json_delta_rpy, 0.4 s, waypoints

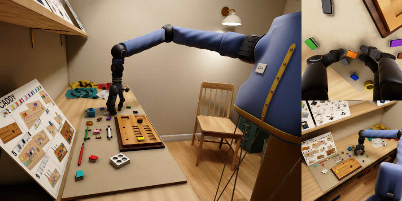R 793 -422 834, 0 0 -100, 54 84 0, 43, tips 0 -33 177, 15 32 178, -15 32 178. Base. Camera 740 645 1237, -15 -94 -30, -99 13 8

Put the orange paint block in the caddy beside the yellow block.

{"arm": {"position": {"x": 0.6, "y": -0.3, "z": 2.8}, "grip": 0.25, "thumb": {"thumb_x": 0.0, "thumb_y": 3.9, "thumb_z": 0.0}, "index": {"index_x": 0.0, "index_y": -4.0, "index_z": 0.0}, "middle": {"middle_x": 0.0, "middle_y": -4.1, "middle_z": -0.1}}, "base": {"forward": -0.1, "left": 0.1, "turn_left": 0.0}}
